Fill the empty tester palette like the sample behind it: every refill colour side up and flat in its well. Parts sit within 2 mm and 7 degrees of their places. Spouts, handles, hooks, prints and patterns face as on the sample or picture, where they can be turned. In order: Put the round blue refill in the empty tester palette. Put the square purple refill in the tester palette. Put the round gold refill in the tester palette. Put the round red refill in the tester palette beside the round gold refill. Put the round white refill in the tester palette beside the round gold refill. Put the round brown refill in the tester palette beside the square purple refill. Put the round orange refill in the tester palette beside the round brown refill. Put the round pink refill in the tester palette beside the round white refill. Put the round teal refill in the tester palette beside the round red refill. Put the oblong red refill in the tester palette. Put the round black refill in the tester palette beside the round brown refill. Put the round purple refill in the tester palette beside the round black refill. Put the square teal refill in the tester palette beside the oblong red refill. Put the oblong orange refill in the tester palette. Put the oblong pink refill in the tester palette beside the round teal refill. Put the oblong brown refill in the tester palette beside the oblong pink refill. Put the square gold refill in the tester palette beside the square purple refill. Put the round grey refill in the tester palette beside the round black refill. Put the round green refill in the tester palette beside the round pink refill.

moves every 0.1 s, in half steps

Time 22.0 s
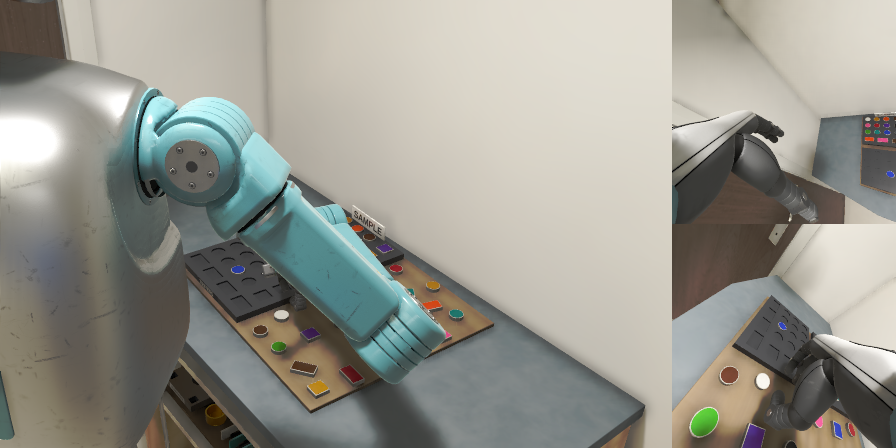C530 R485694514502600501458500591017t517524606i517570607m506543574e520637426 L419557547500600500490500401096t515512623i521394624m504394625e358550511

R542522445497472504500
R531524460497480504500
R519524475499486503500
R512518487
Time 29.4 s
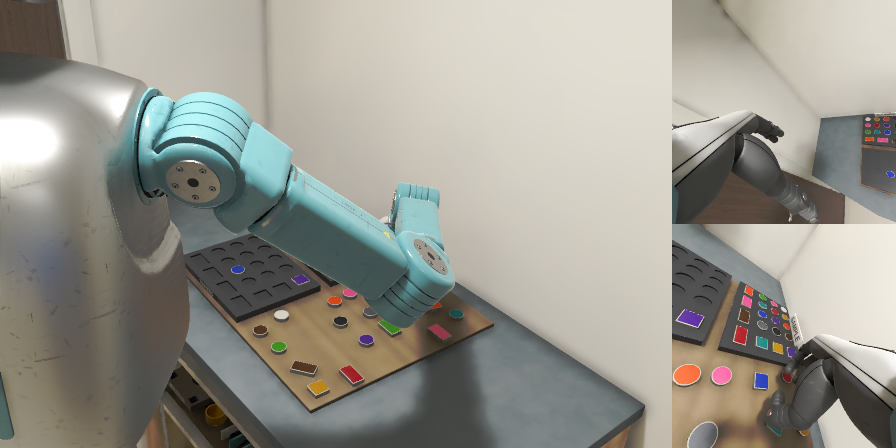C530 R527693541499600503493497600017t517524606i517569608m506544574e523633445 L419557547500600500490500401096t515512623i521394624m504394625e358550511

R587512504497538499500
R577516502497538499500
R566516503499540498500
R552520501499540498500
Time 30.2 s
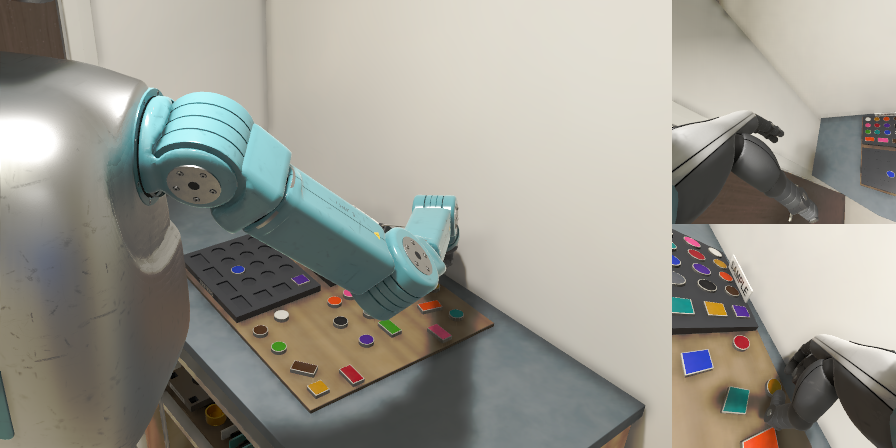C530 R549700541500600500543500590017t517524606i517569608m506544574e519635452 L419557547500600500490500401096t515512623i521394624m504394625e358550511

hold
hold
hold
hold
R498506501
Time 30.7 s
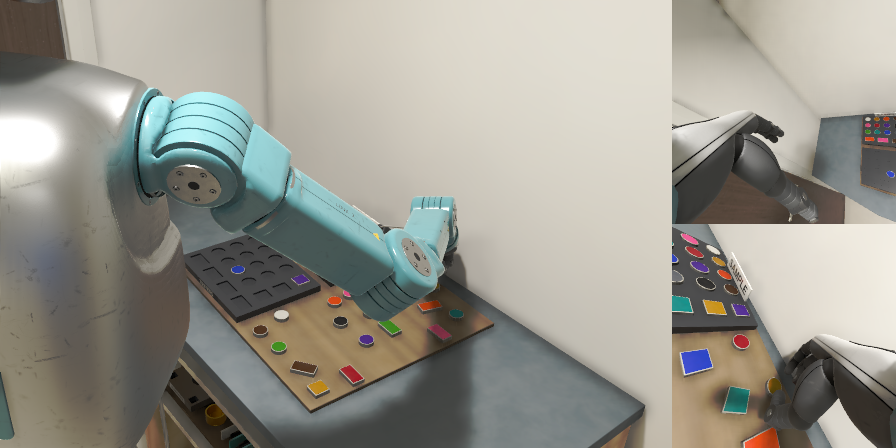C530 R549700541500600500543500590017t517524606i517569608m506544574e518636452 L419557547500600500490500401096t515512623i521394624m504394625e358550511

R496514502
R496518502
R497518499
R499514498
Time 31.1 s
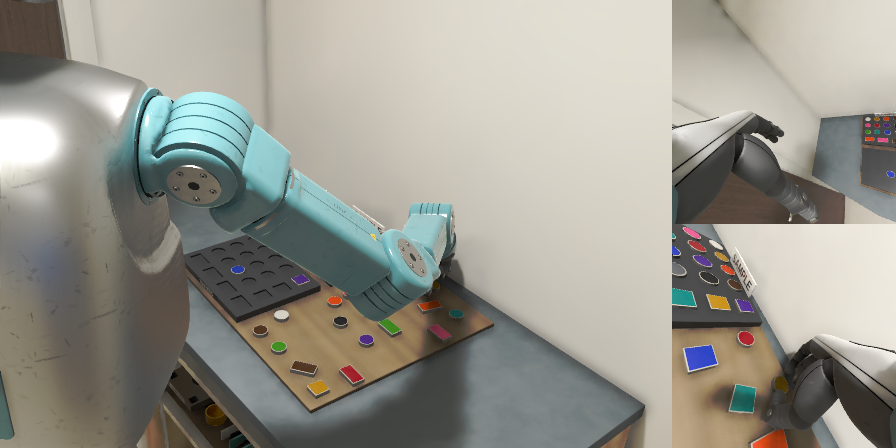C530 R548704541500600500543500590017t517524606i517569608m506544574e517637453 L419557547500600500490500401096t515512623i521394624m504394625e358550511

R500510500
hold
R500502500
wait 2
Rt501505500i501495500
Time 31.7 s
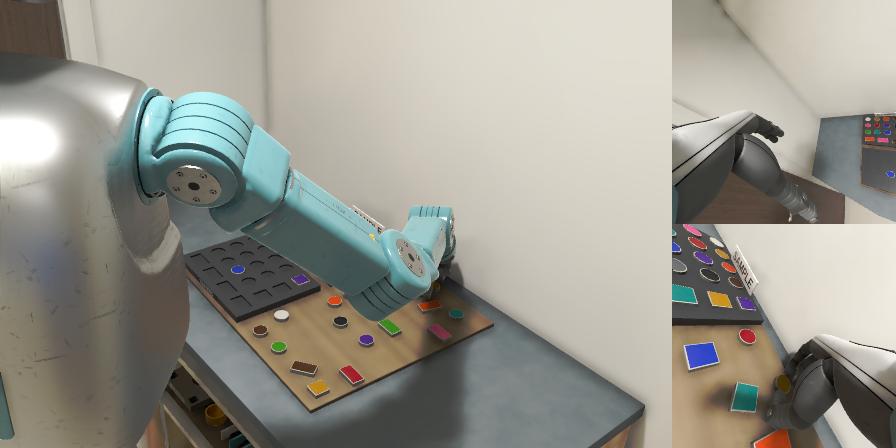C530 R548704541500600500543500590017t517524606i517569608m506544574e517637453 L419557547500600500490500401096t515512623i521394624m504394625e358550511

hold
Ri501495500
Ri500495500
Rt500498500i500499500
Rt499501499i500497498m500500498
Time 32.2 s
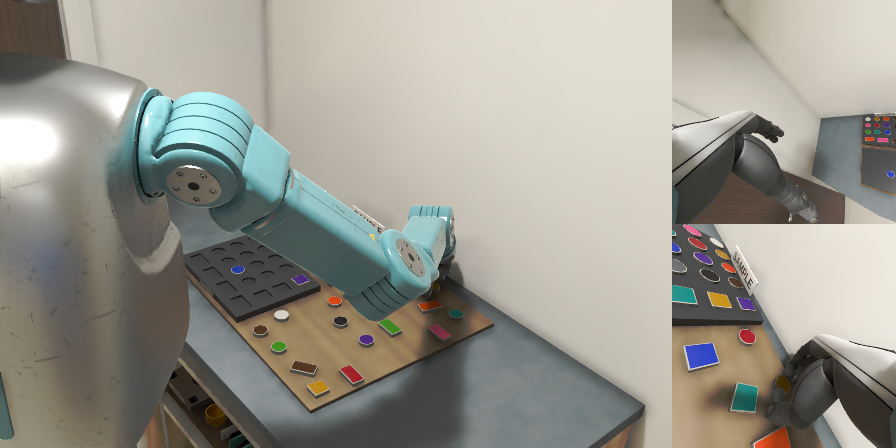C530 R548704541500600500543500590012t518527606i518564608m506544574e517637453 L419557547500600500490500401096t515512623i521394624m504394625e358550511

Rt500504498i501496497m500500497
Rm500500497
R498496501t501506498i501494498m500500497
R494486501t500505498m500500497
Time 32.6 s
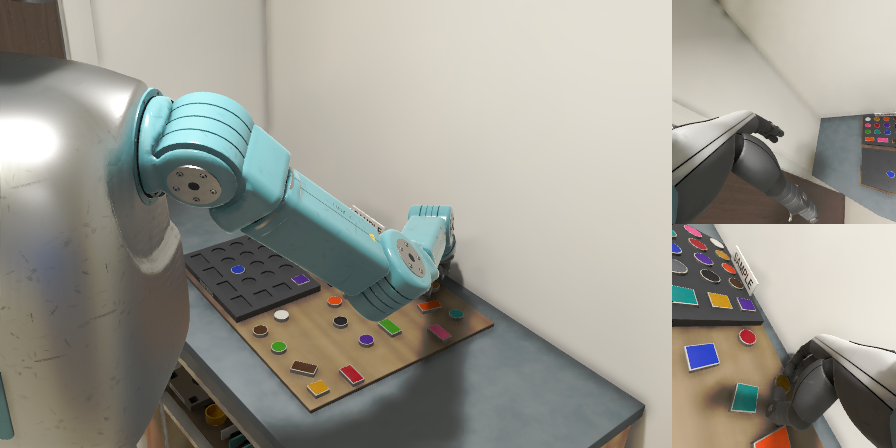C530 R548704541500600500543500590011t518528607i518564607m506544570e517637453 L419557547500600500490500401096t515512623i521394624m504394625e358550511

R481476507m500500497
R462468513m500500497
R437468521500502500500
R413470528500504500500m500500497
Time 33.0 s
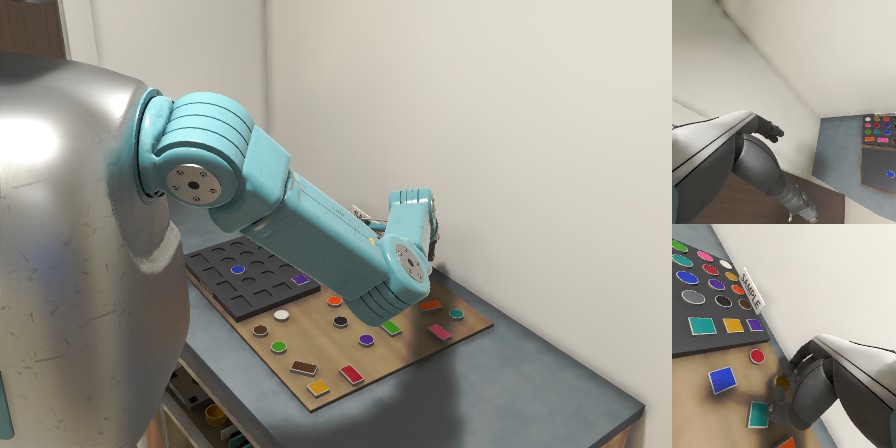C530 R538698544500600500544500590011t518528607i518564608m506544567e516638452 L419557547500600500490500401096t515512623i521394624m504394625e358550511

R398476533499506498500
R394482535498508496500m500500497
R393486536498508496500
R391490537498510496500
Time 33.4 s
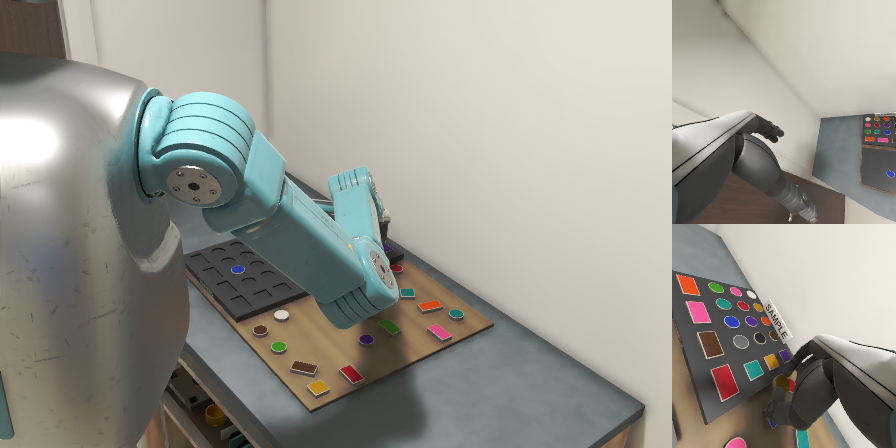C530 R516694552502600499549500587011t518528607i518564608m506544564e507643456 L419557547500600500490500401096t515512623i521394624m504394625e358550511

R389494538496512497500m500501499
R389498538497514495500
R390500535497514495500
R390502535497514495500e425502556
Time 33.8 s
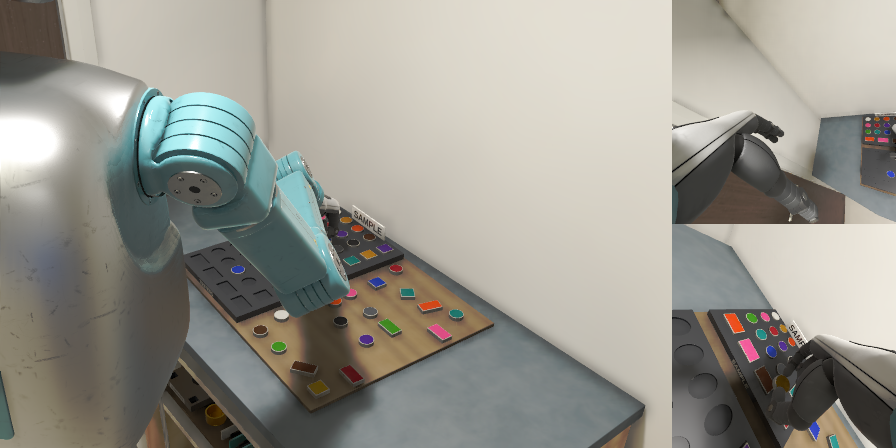C530 R493694559505600497557500582011t518528607i518564608m506545563e492647467 L419557547500600500490500401096t515512623i521394624m504394625e358550511

R394506535497512495500e425494556
R403510533497510495500e425488551
R415512527498508496500e432486543
R432514521499508498500
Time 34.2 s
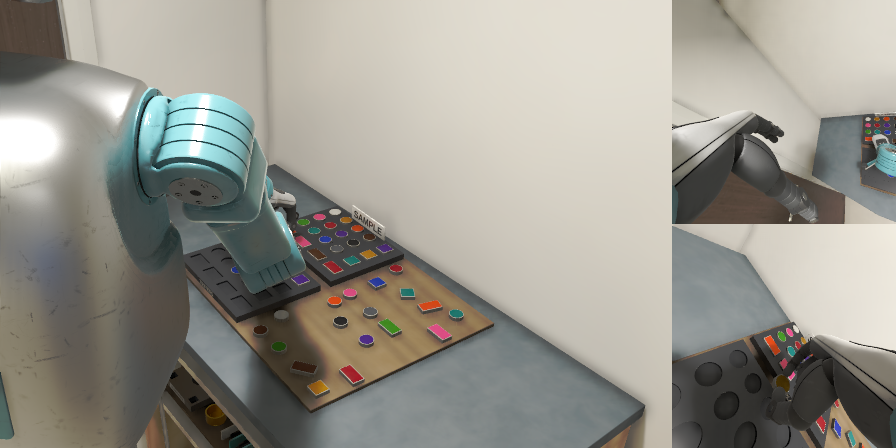C530 R474696565508599494563499578011t518528607i518564608m506545563e477645477 L419557547500600500490500401096t515512623i521394624m504394625e358550511

R452516515
R471516510500502500500
R487514504500502500500
hold
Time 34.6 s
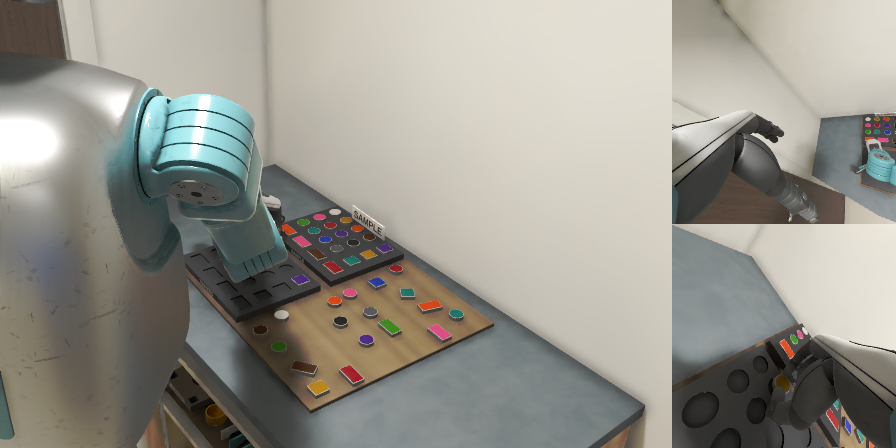C530 R468698567509599494565499576011t518528607i518564608m506545563e471643481 L419557547500600500490500401096t515512623i521394624m504394625e358550511

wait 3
R500500500
hold
hold
R502504499
R501508497
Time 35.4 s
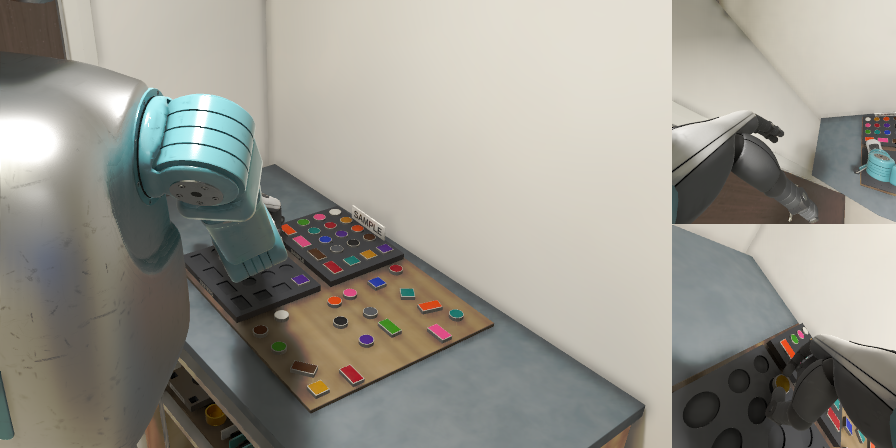C530 R469699567508599494565499576011t518528607i518564608m506545563e470643481 L419557547500600500490500401096t515512623i521394624m504394625e358550511

R501510497
hold
R498504501
R499504503
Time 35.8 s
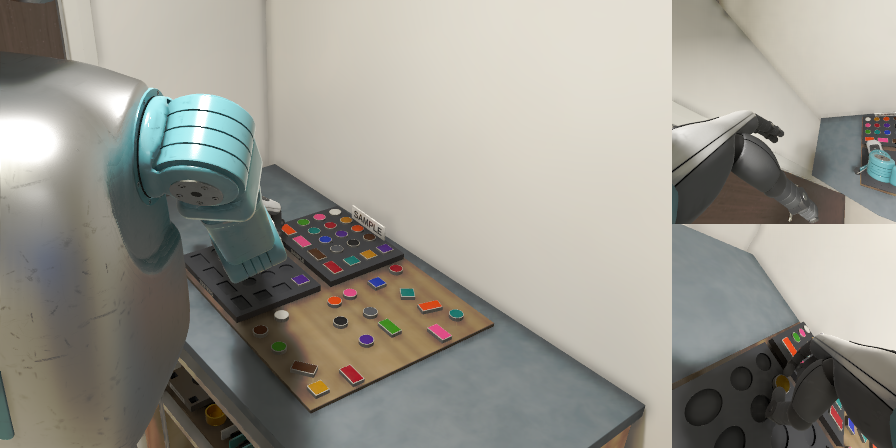C530 R468700567508599494565499576011t518528607i518564608m506545563e470643481 L419557547500600500490500401096t515512623i521394624m504394625e358550511

R499504503
R498504501
R499504498
R500504500
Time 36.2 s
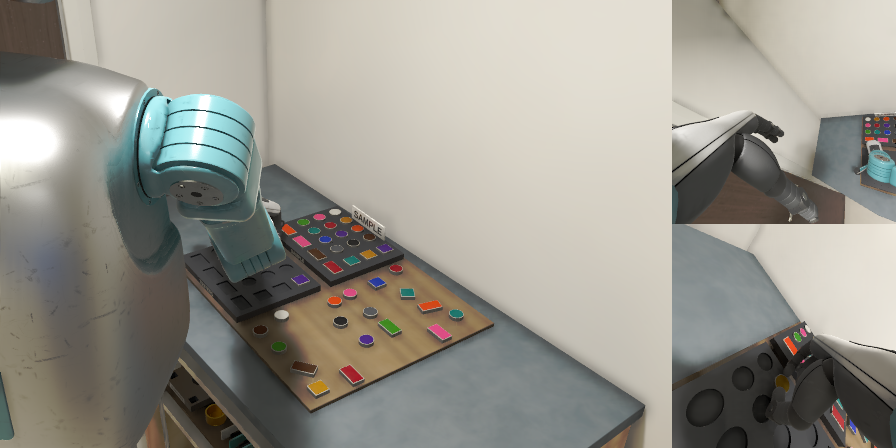C530 R468701567508599494565499576011t517528607i518564608m506545563e470643481 L419557546500600500490500401096t515512623i521394624m504394625e358550511

hold
hold
hold
R500500500501500502500t500503498i500497499
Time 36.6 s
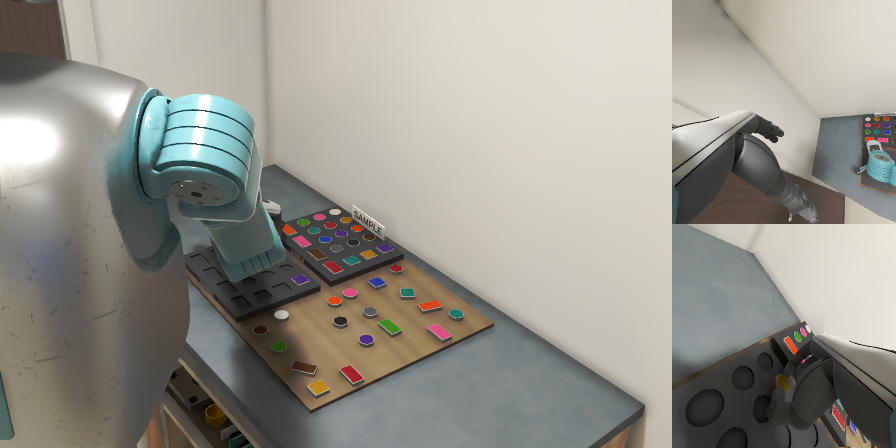C530 R468701567508599494565499576011t517528607i518564608m506545563e470643481 L419557546500600500490500401096t515512623i521394624m504394625e358550511

R500500500504500503500t501500500i500499500
R500500500504500504500t500499500i500501500
R500498500504500504500t500498500i500502500
R504490500t500497500i500503500
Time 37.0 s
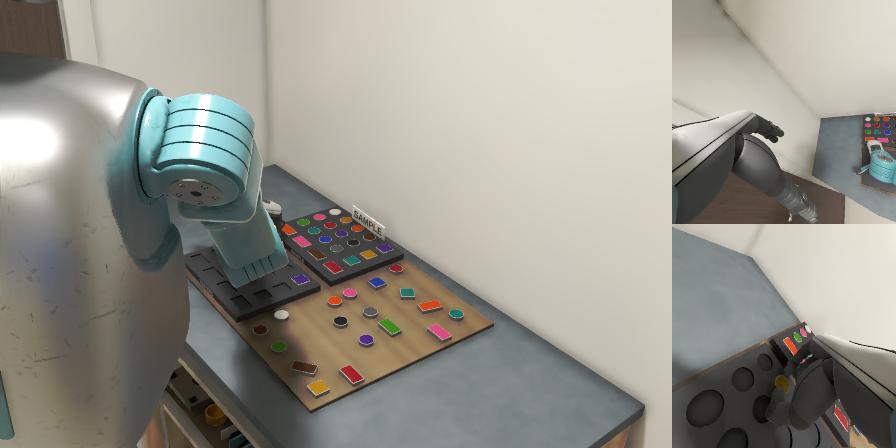C530 R468701567506600497565499576013t517527607i517566608m506545563e471644479 L419557547500600500490500401096t515512623i521394624m504394625e358550511

R510482497i500503500m500499505
R526474494t500499500m500500506
R547470490500502500500m500500506
R572472487500504500500m500500506
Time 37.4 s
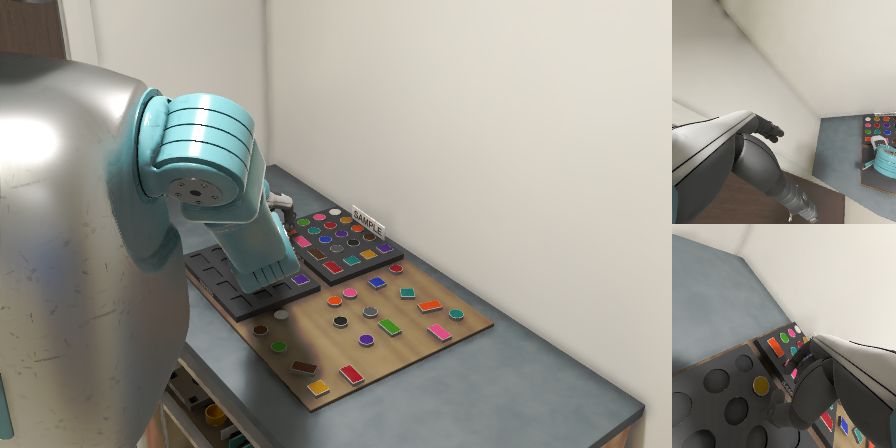C530 R474696566506600497565498576016t518525607i517568608m506544569e475645477 L419557547500600500490500401096t515512623i521394624m504394625e358550511

R588478483501508502500m500499505
R600486481501510502500
R605490481501514502500m500500502
R606496480501518502500e554494482
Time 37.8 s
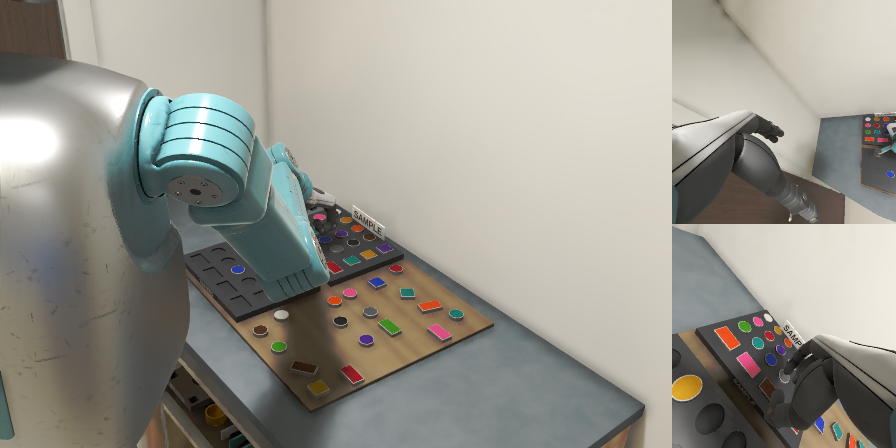C530 R496692562504600498572499570016t518525607i517568608m506544574e486646473 L419557547500600500490500401096t515512623i521394624m504394625e358550511

R607502478501520502500
R607506478502522504500
R604510479504522503500
R594512482503520501500
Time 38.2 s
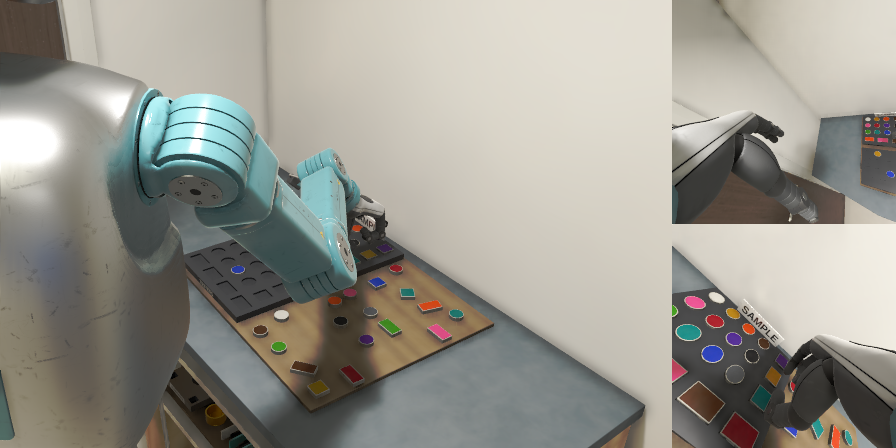C530 R518694557501600499581499558016t518525607i517568608m506544574e495644470 L419557547500600500490500401096t515512623i521394624m504394625e358550511

R583516483501516502500
R567518487501512502500
R551520490503510501500
R531520496502508499500
